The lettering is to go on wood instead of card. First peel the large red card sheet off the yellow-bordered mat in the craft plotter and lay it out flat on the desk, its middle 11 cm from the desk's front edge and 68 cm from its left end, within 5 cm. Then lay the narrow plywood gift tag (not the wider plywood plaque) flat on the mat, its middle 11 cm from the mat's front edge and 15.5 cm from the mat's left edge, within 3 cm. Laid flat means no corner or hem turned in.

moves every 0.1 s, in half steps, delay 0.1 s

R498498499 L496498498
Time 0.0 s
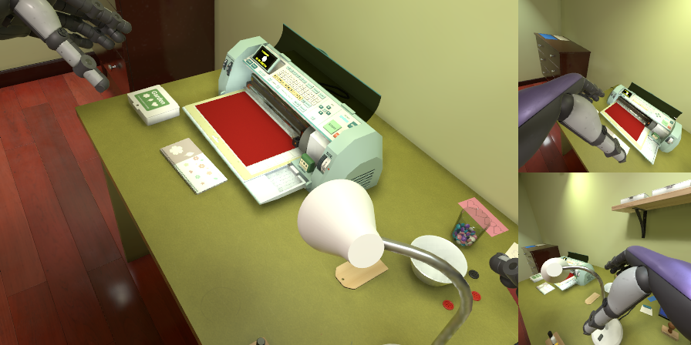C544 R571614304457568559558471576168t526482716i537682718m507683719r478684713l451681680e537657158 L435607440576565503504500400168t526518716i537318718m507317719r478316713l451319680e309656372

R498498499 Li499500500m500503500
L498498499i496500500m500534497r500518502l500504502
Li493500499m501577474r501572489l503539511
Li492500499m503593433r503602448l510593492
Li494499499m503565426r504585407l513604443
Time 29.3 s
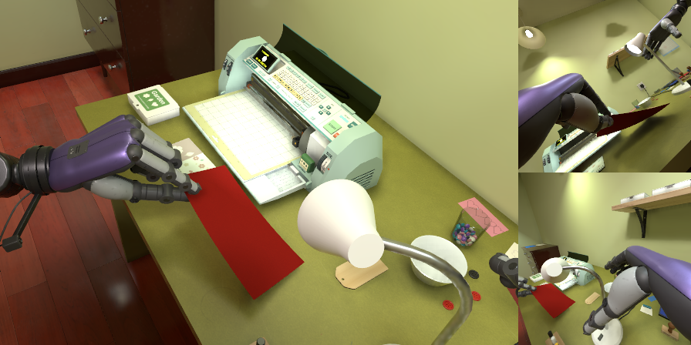C544 R571614304457568559558471576168t526482716i537682718m507683719r478684713l451681680e537657158 L475655394581557514444582491000t527432719i529407721m511421610r482425598l461426589e297673323

L492556482
L489550487
L489546487
L490546490499502502500
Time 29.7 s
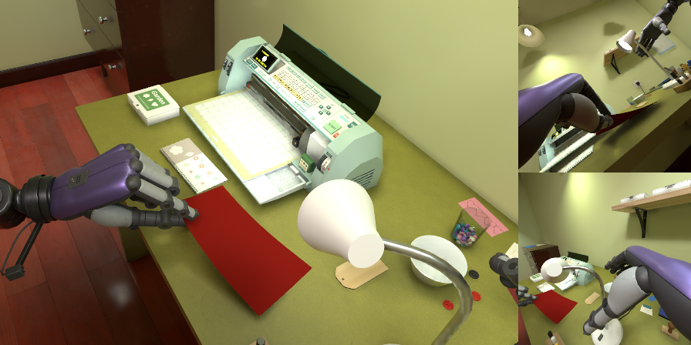C544 R571614304457568559558471576168t526482716i537682718m507683719r478684713l451681680e537657158 L474668389581557514444582491000t527432719i529407721m511421610r482425598l461426589e296675313

L490544493
L489538494498502504500i502517495
L492518498498506512500t501492497i501508497m500501504r500501503l501501503e499496545
L496502500498510521500t500506499i499492500m500504508r500502507l502503509
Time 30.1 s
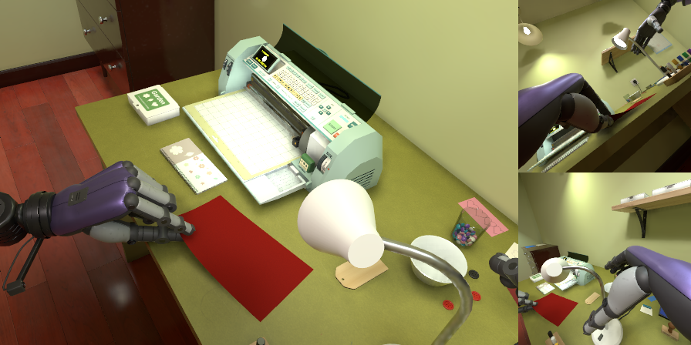C544 R571614304457568559558471576168t526482716i537682718m507683719r478684713l451681680e537657158 L472677387581557513444582491000t526432719i529407721m511421610r482425598l461426589e299676305

L497492505498512526500t500514499i498480500m499502519r500504514l501503509
L495492504498514526500t500516499i497477499l500502505
L495492504499516527500t500518500r500501508l500501503
L496496507500518525500t499516501i499494500r500500504l500500503
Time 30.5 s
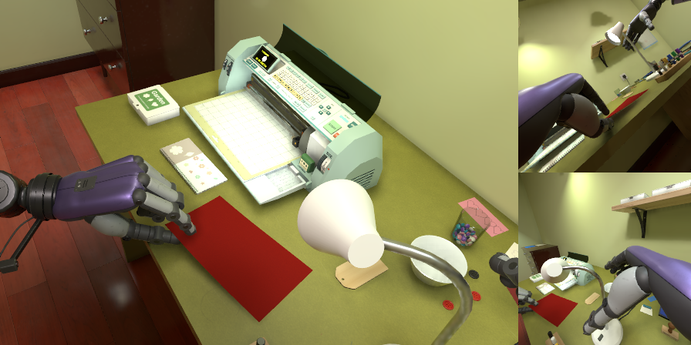C544 R571614304457568559559471576168t526482716i537682718m507683719r478684713l451681680e537657158 L471678387571570505430572495005t527439716i527392720m511424628r482430611l462430598e292670326

L497496510500520525500t499516502r500500503l501500503
L496498507503522524500t498515502m500501500l501500503
L497496510505524525500t498516503
L497496510504524522500l501501502
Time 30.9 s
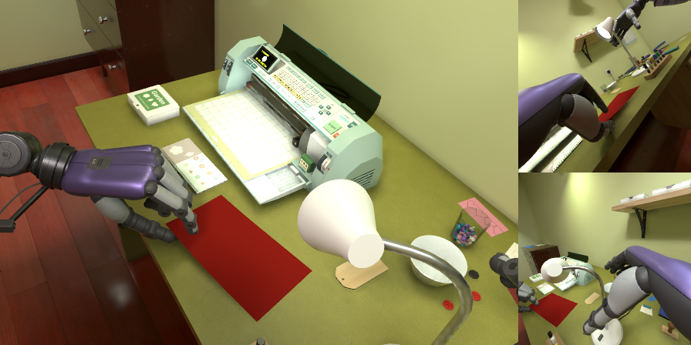C544 R571614304457568560559471576168t526482716i537682718m507683719r478684713l451681680e537657158 L470677388557582495418557507015t528446715i527387720m511423630r482430616l462430602e293661350

L499498511504524522500t497514503
L499500511507524522500l501501501
L499500511506524519500t497511503
L497500510506522514500t497509502
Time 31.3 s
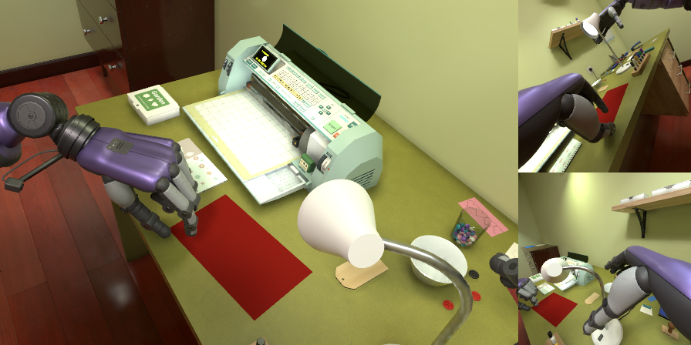C544 R571614304457568560559471575168t526482716i537682718m507683719r478684713l451681680e537657158 L470677390539591489412541524021t527452717i527387720m511424630r483430616l463431604e300649374

L494500511505518507500t497507502
L493498510502516501500t497510501i500495500m499500500
L490490510501514498500t498518500i500486500
L490480510499512497500t499527499i500479500
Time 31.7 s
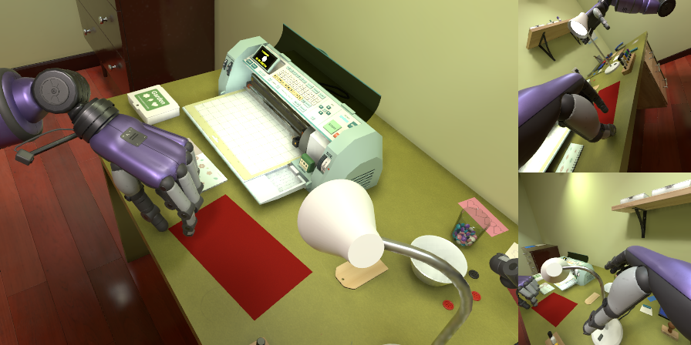C544 R571614304457568560559471576168t526482716i537682718m507683719r478684713l451681680e537657158 L468677391529595487414532539026t525457719i527386720m511424630r483430616l463432604e307642385

L488468510498512499500t500524498i500483500m499500500
L488458510500510500500t502503499
L488452510500508500500t502491500
L486452509499508502500t502488500
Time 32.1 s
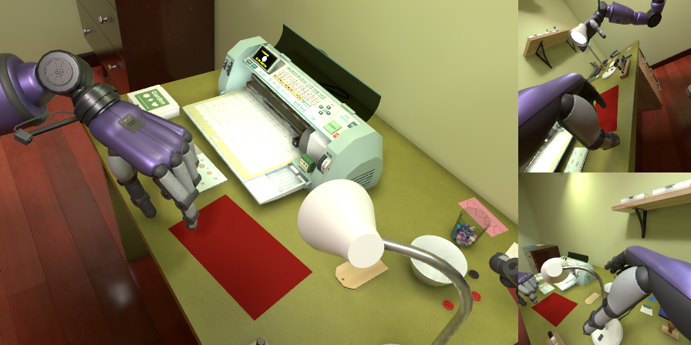C544 R571614304457568559558471576168t526482716i537682718m507683719r478684713l451681680e537657158 L466670394529594484418534547062t524483718i527365720m510424630r483430616l463432604e309640389

L490470506
hold
Li499500500m501500500
L498498499
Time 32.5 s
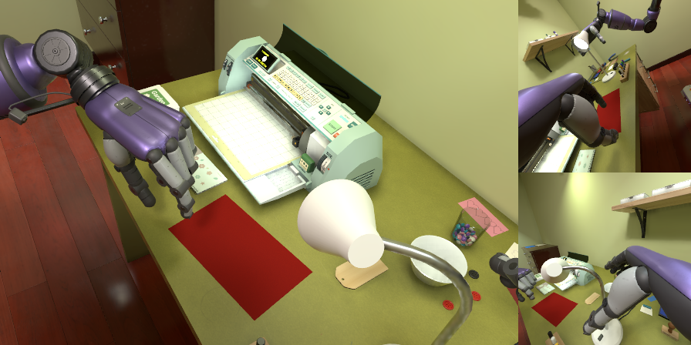C544 R571614304457568559558471576168t526482716i537682718m507683719r478684713l451681680e537657158 L465664395528594483420533550051t526472718i527365720m509424630r483430616l463432604e310636392

Lt500504500i499496500
Lt500513500i500488500
Lt500520500i500480500
Lt500525500i500476499
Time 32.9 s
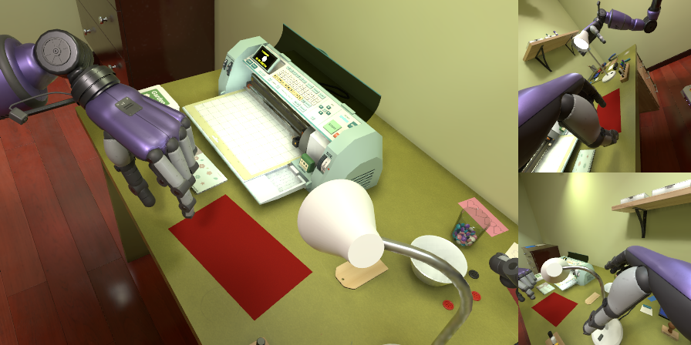C544 R571614304457568559558471576168t526482716i537682718m507683719r478684713l451681680e537657158 L465664395528594482420533550058t526476718i526360720m510424630r483430616l463432604e310636392

Lt500525500i500475499
Lt501519501i500480500
Lt501513500i500487500
Lt500511498i500491498
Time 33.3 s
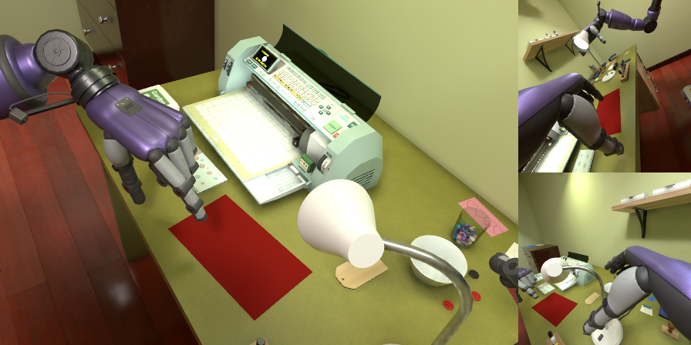C544 R571614304457568559558471576168t526482716i537682718m507683719r478684713l451681680e537657158 L465664395528594482420533550106t526508718i526327719m510424630r483430616l463432604e310636392

hold
hold
hold
hold
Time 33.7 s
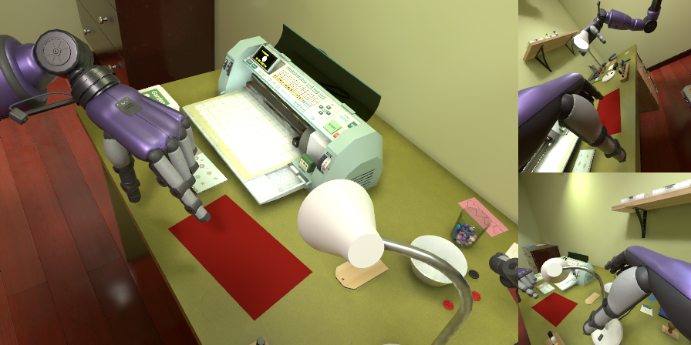C544 R571614304457568559558471576168t526482716i537682718m507683719r478684713l451681680e537657158 L465664395528594482420533550118t526519716i526324719m510424630r483430616l463432604e310636392

L501500494502494501500
L504502488503488504500
L508502481502482505500
L510504478502476508500
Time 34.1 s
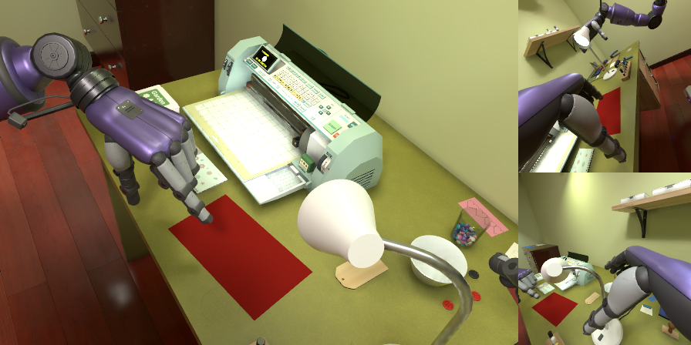C544 R571614304457568559558471576168t526482716i537682718m507683719r478684713l451681680e537657158 L466665394526595485416530545119t526519716i526324719m510424630r483430616l463432604e309636392

L511508472502472508500
L513506471503470506500
L513506471505468507500
L513506471505470507500
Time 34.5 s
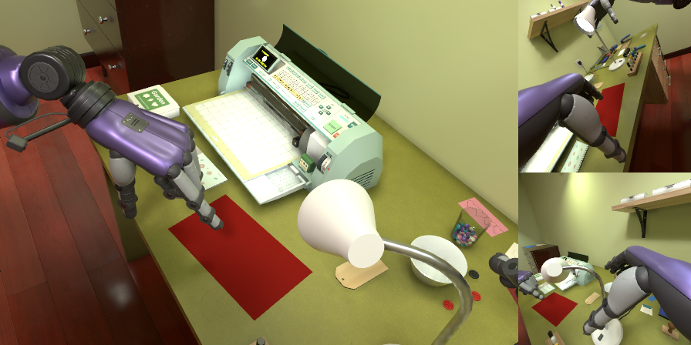C544 R571614304457568559558471576168t526482716i537682718m507683719r478684713l451681680e537657158 L469667389520598492406522525119t526519716i526324719m510424630r483430616l463432604e307633392

L513508471503470506500
L514512474503472506500
L513516475504476505500
L513520475503480504500
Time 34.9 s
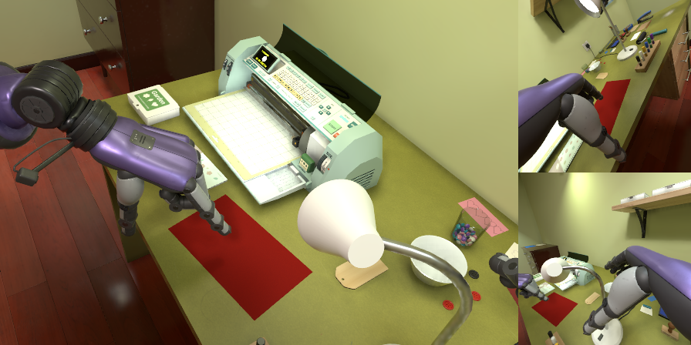C544 R571614304457568559558471576168t526482716i537682718m507683719r478684713l451681680e537657158 L472670384514599498401514503119t526519716i526324719m510424630r483430616l463432604e311636393

L512530473502486501500
L511540474502494501500
L509542480502496501500
L505534487
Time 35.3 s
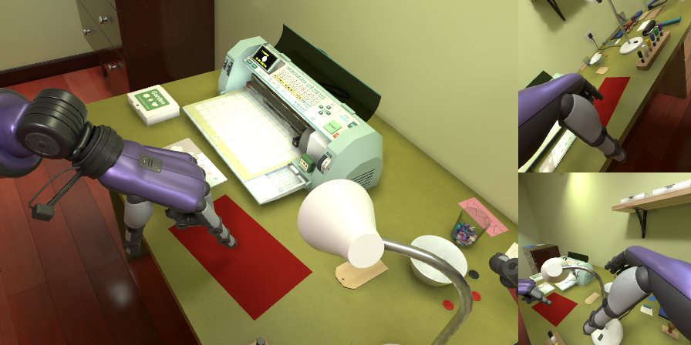C544 R571614304457568559558471576168t526482716i537682718m507683719r478684713l451681680e537657158 L475678379511599501401511493119t526519716i526324719m510424630r483430616l463432604e316644389

L501518494
hold
hold
hold
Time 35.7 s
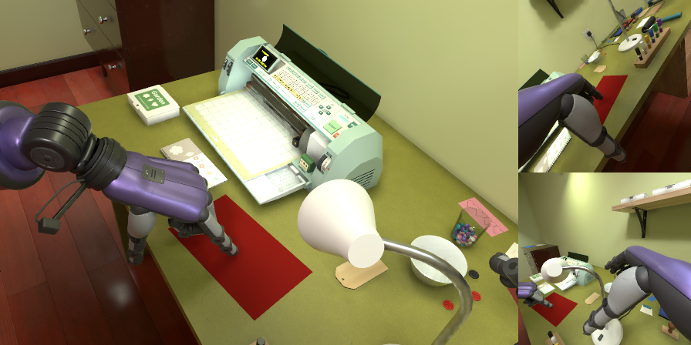C544 R571614304457568559558471576168t526482716i537682718m507683719r478684713l451681680e537657158 L476681378512599501401512492119t526519716i526324719m510424630r483430616l463432604e317647386

hold
L498500499500498500500
hold
L496498498500500500500
Le522512498
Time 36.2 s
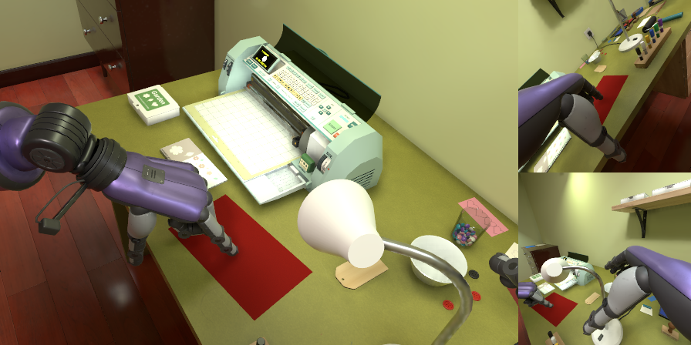C544 R571614304457568559558471576168t526482716i537682718m507683719r478684713l451681680e537657158 L476681378512599501401512491119t526519716i526324719m510424630r483430616l463432604e317648386

hold
L498500499
hold
hold
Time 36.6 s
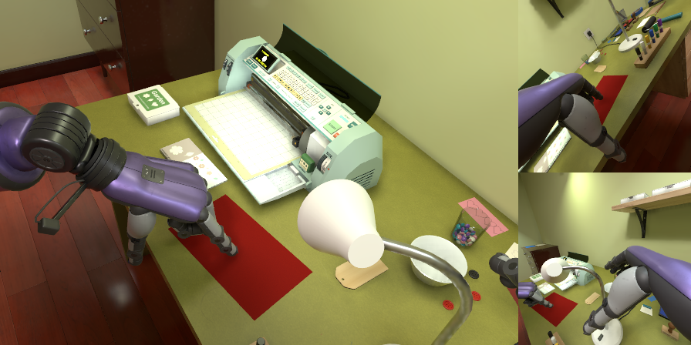C544 R571614304457568559558471576168t526482716i537682718m507683719r478684713l451681680e537657158 L475681378511599501401512492119t526519716i526324719m510424630r483430616l463432604e317648385

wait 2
L498500499
L498508499
L497516501499498502500
L497514501
L498506499
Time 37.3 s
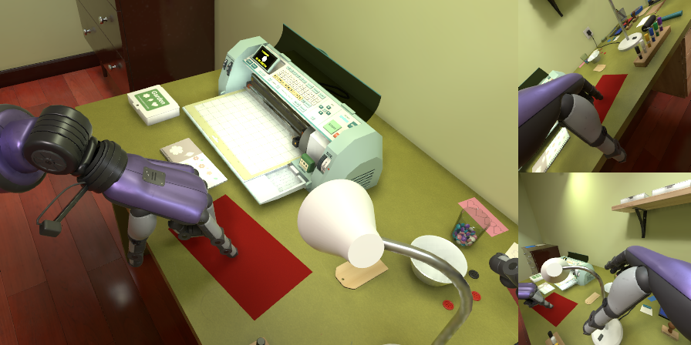C544 R571614304457568559558471576168t526482716i537682718m507683719r478684713l451681680e537657158 L475683378511599501401511491119t526519716i526324719m510424630r483430616l463432604e317649385

Li500493498
Li500492497
Li500492497
L496504498i500493498
